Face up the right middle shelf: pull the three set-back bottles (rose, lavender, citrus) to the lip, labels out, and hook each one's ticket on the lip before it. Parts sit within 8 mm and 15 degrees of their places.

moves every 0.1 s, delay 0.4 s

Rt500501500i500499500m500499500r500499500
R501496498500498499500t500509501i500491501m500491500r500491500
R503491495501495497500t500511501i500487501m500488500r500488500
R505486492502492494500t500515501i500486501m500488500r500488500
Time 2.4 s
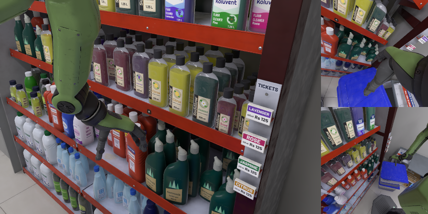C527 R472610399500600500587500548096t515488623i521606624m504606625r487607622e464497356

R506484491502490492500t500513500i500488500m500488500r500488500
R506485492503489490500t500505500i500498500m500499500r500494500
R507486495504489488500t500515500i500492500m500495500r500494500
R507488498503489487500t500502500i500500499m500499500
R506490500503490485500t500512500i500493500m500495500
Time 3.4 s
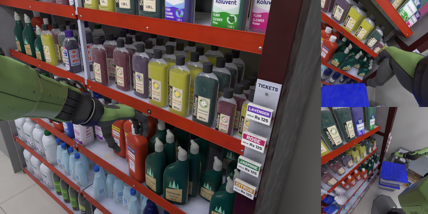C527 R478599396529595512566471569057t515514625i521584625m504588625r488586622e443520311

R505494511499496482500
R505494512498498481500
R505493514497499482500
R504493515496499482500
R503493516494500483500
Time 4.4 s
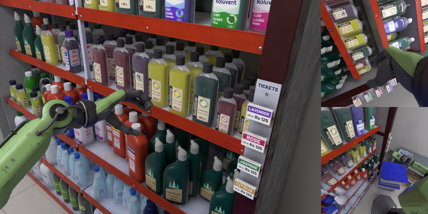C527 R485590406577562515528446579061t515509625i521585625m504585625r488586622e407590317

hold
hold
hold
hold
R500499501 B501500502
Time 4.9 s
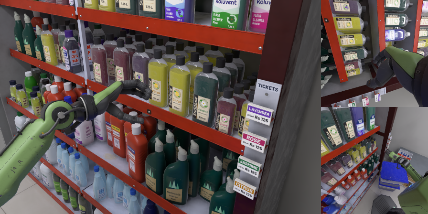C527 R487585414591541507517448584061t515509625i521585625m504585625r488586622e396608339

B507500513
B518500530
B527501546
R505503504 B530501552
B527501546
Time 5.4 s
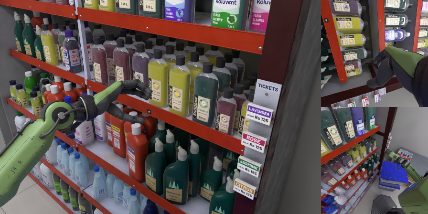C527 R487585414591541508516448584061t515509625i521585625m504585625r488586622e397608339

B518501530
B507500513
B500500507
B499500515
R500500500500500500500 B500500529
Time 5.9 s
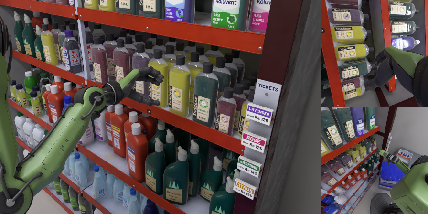C527 R496586444588542522503448585062t515509625i521585625m504585625r488586622e416608354

B500500541
B500500551
B501500559
B501500565
B500500571
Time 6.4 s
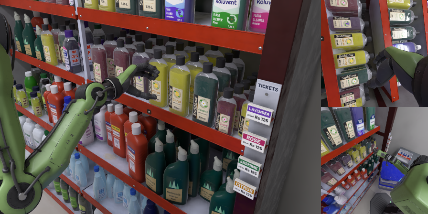C527 R492585453586541529497447585062t515509625i521585625m504585625r488586622e421608359

B500500575
B501500577
B501500578
B501500577
B501500574
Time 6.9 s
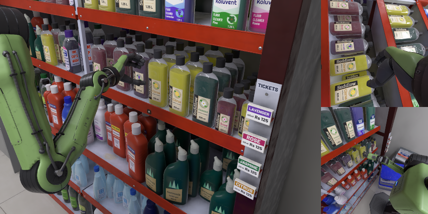C527 R481585479578541546479448582062t515509625i521585625m504585625r488586622e432608373

B500500569
B500500563
B500500556
B501500547
B501500537
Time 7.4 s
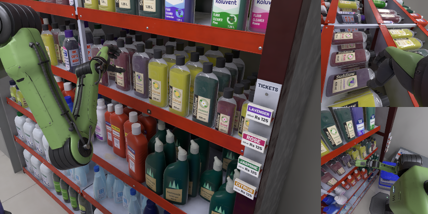C527 R457585511562541567456448573062t515509625i521585625m504585625r488586622e440608395

B500500526
B500500515
R501499499 B497500504
B487500497
B472500494
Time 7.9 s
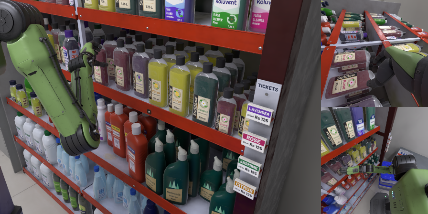C527 R434585528546541578442448562062t515509625i521585625m504585625r488586622e442608411

B458501491
B450501489
B448501490
B453500493
B464500494
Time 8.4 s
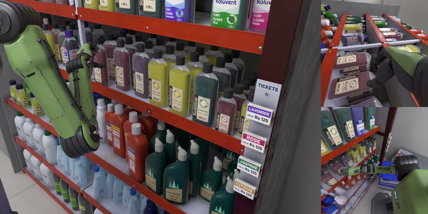C527 R433586522546542578441448562062t515509625i521585625m504585625r488586622e442608406

B479500496
hold
hold
hold
hold
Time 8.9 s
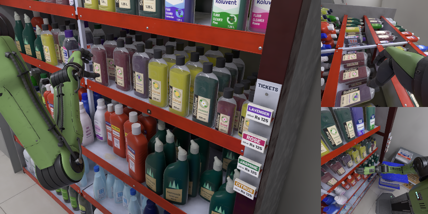C527 R433585493548541577443448563062t515509625i521585625m504585625r488586622e439608379

hold
hold
hold
hold
R502499511500503496500
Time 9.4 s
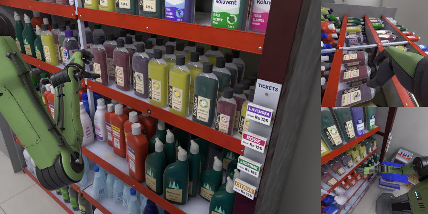C527 R434585494548542577443448564062t515509625i521585625m504585625r488586622e439608377

R504497521500505491500
R503495533499506486500
R501494542497506482500
R499493549495504480500
R499492552493502479500
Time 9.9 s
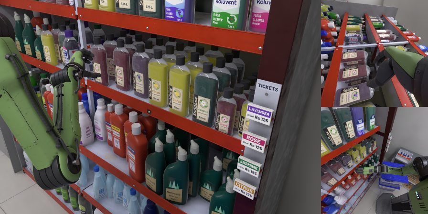C527 R435585497552539576443450565062t515509625i521585625m504585625r488586622e436609379

R499491551491500478500
R499490548491498478500
R499492538493498483500
R498495527495498488500
R498498513
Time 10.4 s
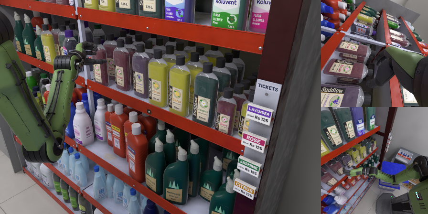C527 R435580521568523569435477572062t515509625i521585625m504585625r488586622e416614407

R499499503
R499499499500500500500
hold
R501500501t500503500i500496500m500496500r500496500
R505501508t500504500i500495500m500495500r500495500
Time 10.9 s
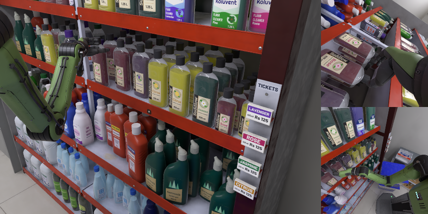C527 R435577536571513570430500571062t515509625i521585625m504585625r488586622e411608426

R511501516500501500500t500504500m500495500r500495500
R520501524499502500500t500504500i500496500m500495500r500495500
R525500528499503500500t500504500i500497500m500497500
R526500528500503500500t500507499i500495499
R524500525500503500500t500502500i500499500
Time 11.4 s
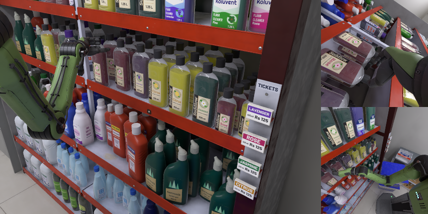C527 R435577538571513569430500571057t515511625i521582625m504582625r488583622e412608427

R519499519500502500500
R513499513500502500500
R506500507t500499500
R501500502
hold
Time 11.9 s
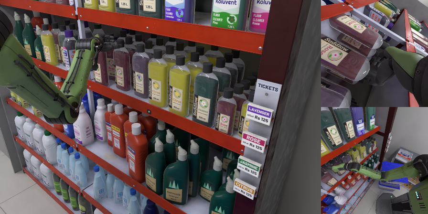C527 R449577553575513565434501575045t515517624i521577625m504578625r488578622e420600438

hold
hold
R500500500t500504500i500496500m500495500r500496500
Rt500512500i500488500m500488500r500488500
Rt500512500i500488500m500488500r500488500
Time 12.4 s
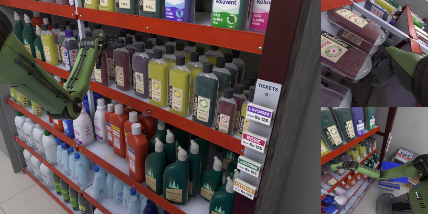C527 R451577555575513564435500576047t515516624i521578625m504578625r488578622e422598441

Rt500503499i500498499m500499499r500494500
Rt501512497i500496498m500499498r500498500
Rt502524492i499489496m500496497
Rt503529491i499484496m500492498
R499497500m500492498
R499495500t503527491i500482495m500490497r500498500
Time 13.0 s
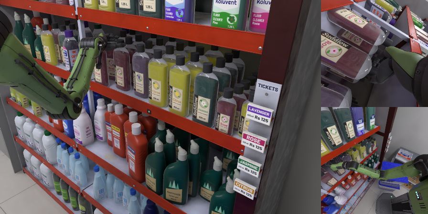C527 R452577555575513564435500576031t515523625i521569626m504569626r488567622e422598441

R498493500
R497493499
R495493497t501527490
R494495495501499500500
R493496494
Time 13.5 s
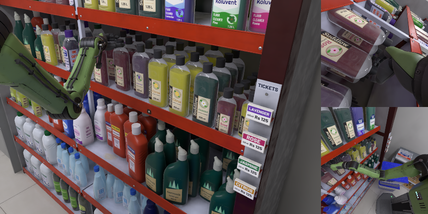C527 R452577555575514564435501576028t516526624i521570625m504570625r488566622e422598441

R492496494
R492496494501499500500t498527490
R492500494500499500500
R493502495i499480494
R494504496499499500500t501523492i499477493m501500501
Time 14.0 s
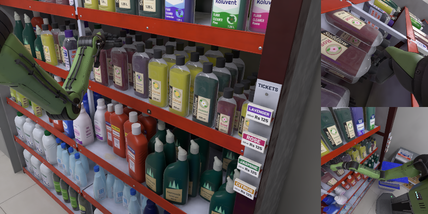C527 R449576554575514565434500575028t518527624i522569625m504569625r488565622e421598441

R496504497
R497505499
R498505500t501522493m501501501
hold
Rt501520493i498478494
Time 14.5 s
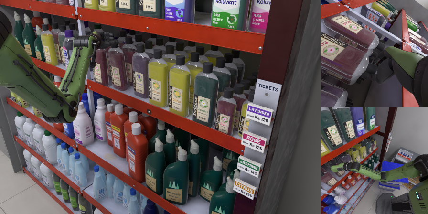C527 R445574551574513566433499574023t515529623i522572626m504563622r488565622e419600439

Ri498480494m500502501
Rt501519494
R501505502t501518494
R503505504i499479494m501502501
R506505506t501519494
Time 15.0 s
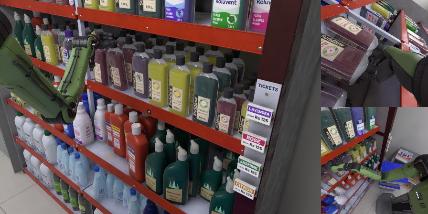C527 R445574551573512567433499574023t515529623i522572626m504563623r488565622e419600438

R507505507498501500500
R508505508
R507505507
R505504505499501500500
R503504503
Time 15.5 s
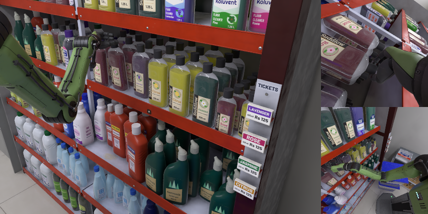C527 R446574552574512566433499574023t515529623i522572626m504563623r488565622e419600439

R502504502
hold
hold
R500499501500500500500
hold
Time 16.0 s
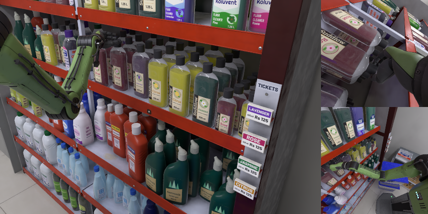C527 R449574555575512566434499575024t515529623i522572626m504563623r488565622e421598441

hold
hold
hold
R500499500500500500500
hold
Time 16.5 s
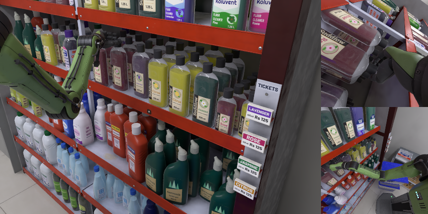C527 R449574555575512566434499575024t515529623i522572626m504563623r488565622e421598442

hold
hold
Rt501514496i498484496
Rt500505499i499494499
Rt500499500i500501500m500501500r500501500
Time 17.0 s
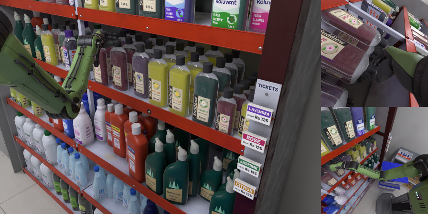C527 R449574555575513565434498575024t515529623i522572626m504564623r488565622e421598442

Rt500498500i501502500m500503500r500503500
Rt500497500i500503500m500504500r500504500
Rt499496500i500504500m500505501r500505500
R499501500t500490500i499506499m500510501r500511500
Ri499502500
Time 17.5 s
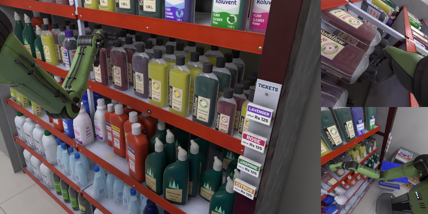C527 R449574555575513565434499575026t515528624i522573626m504564623r488565622e421598442

Rm500507501
Rt500498501
R500501500m500502501
R499507501499500500500
R498511502
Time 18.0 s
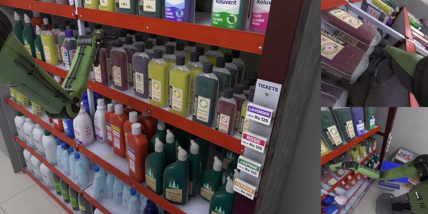C527 R449574555574512566434499575043t515518624i521579625m504574624r488576622e421598442

R498508502499500500500
R498503501
hold
hold
Rt500505500i500495500m500496500r500495500
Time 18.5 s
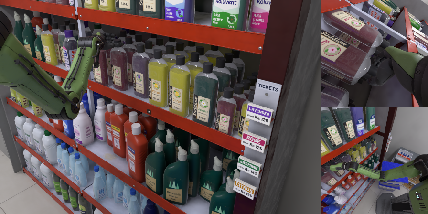C527 R449577556574513566434499575046t515516625i521577626m504577625r488578622e420598441

R500500500t500513500i500487500m500488500r500488500
Rm500488500r500488500
Rt500505499i500497499m500499500r500494500
Rt501513496i500495498m500501499
Rt502524492i499489496m500497497
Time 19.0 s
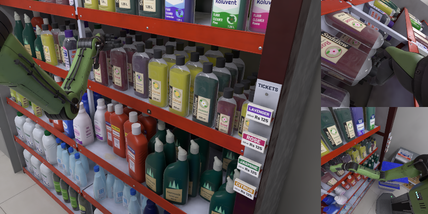C527 R448577556574513566434500575044t515517625i521576626m504576625r488578622e420598441

Rt503528490i499485495m500493497
Ri499484495m500492497
Rt503528490i500481494m500489497r500497500
hold
hold
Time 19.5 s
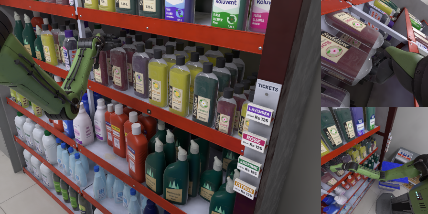C527 R448577556574513566434500575029t515526624i521570625m504571625r488567622e420598441

R500497500
R500495500
R499494500
R498493498
R497492496501500499500
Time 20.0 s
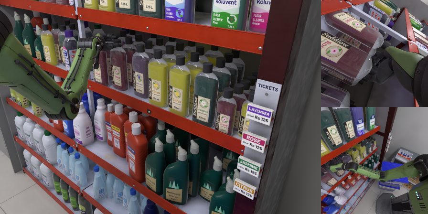C527 R448577556574514566434500575028t515526624i522569625m504570625r488565622e420598441

R496494495
R496496494
R496497494500500500500
R495497494
R495497494501500500500
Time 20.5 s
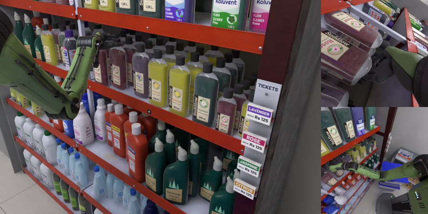C527 R448576556574514566434500575028t517526624i522569625m504569625r488564622e420598441

R496499495t499528490m501491497
R497499495
R498499496500500500500
R498499497
hold
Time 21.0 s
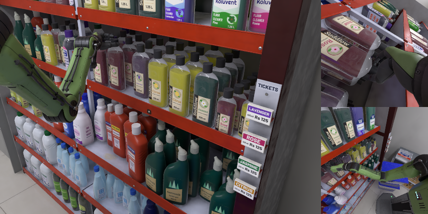C527 R446575553574513566433500574028t517526624i522569625m504569625r488564622e419600440

hold
hold
hold
hold
R499496498
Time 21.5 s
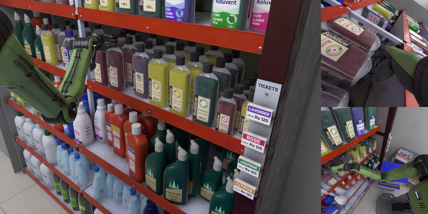C527 R445576552573513567433500574028t516526624i522569625m505570625r488564622e419600438

hold
R499497498
hold
hold
hold
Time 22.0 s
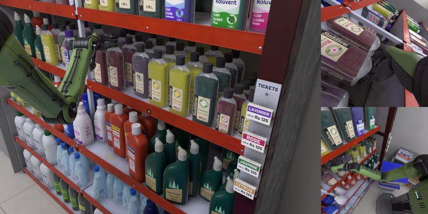C527 R445576552573513567433500574028t516526624i522569625m505570625r488564622e419600438

hold
R499499498
R499500498
R499501498
R500502499
